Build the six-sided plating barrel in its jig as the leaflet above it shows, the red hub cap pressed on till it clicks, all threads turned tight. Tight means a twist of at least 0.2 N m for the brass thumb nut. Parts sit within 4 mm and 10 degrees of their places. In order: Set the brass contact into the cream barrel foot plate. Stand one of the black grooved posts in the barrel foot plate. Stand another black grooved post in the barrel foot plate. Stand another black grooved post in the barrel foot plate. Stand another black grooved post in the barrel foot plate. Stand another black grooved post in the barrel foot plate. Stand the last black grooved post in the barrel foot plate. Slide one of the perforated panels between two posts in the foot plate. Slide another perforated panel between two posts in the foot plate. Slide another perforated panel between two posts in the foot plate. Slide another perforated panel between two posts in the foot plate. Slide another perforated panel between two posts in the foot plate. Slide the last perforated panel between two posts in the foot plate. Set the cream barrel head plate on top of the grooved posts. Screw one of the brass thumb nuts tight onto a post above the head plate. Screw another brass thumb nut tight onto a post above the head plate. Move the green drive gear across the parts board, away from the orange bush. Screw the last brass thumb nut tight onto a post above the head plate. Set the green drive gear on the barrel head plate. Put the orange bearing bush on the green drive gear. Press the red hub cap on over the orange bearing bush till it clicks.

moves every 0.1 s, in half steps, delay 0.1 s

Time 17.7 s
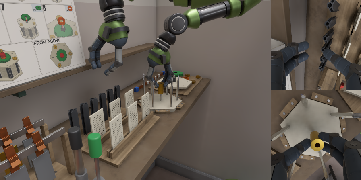C521 R525566431508599512594488531014t500483645i512513646m488515647e618478439 L474538394461591513578540453026t500523646i512479646m488479646e563481365

R502500504491504499500
R502500501494502499500
R502504501
R502506501
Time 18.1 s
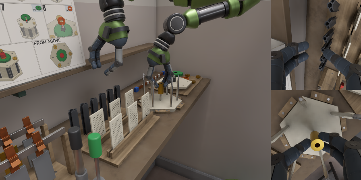C521 R525566432509599507595489530014t500483645i512513646m488515647e617477439 L474538395461591513578540453026t500523646i512479646m488479646e563481365

R502514501
R504522500
R504528500
R503530499
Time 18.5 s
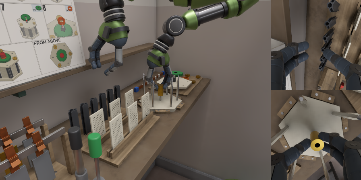C521 R525569432510599507595489530014t500483645i512513646m488515647e616477439 L474538394461591513578540453026t500523646i512479646m488479646e563481365

R503526499
R503518499
hold
R502502501
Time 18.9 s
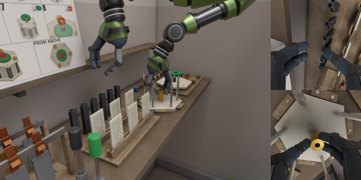C521 R525574432510599507595488530014t500483645i512513646m488515647e612475439 L474538394461591513578540453026t500523646i512479646m488479646e563481365

hold
Rm500490496
hold
Rt500507498i500496499m500493498 Lt500502500i500498500m500498500
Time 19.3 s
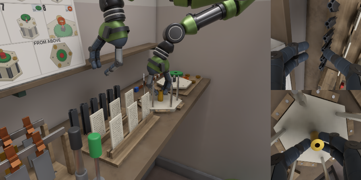C521 R525574432510599507595489530014t500483645i512513646m488515646e612475439 L474538394461591513578540453026t500523646i512479646m488479646e563481365

R503498499t500502499i500499499m500498499
R503500499t500499500i500501500m500501500 Li500498500m500498500
Rt500498500i500502500m500502500
R504498500t500497500i500503500m500503500
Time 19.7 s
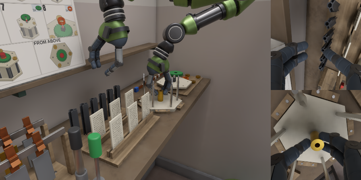C521 R525574432510599507595489530015t500482645i512514646m488516647e612475439 L474538394461591513578540453030t500524646i512477646m488477646e563481365

R504496500t500496500i500504500m500504500
R503490499t500488500i500515500m500513500
R502470501t500480501i500522501m500520500
R502444501t500474501i500527501m500525500 L505496503
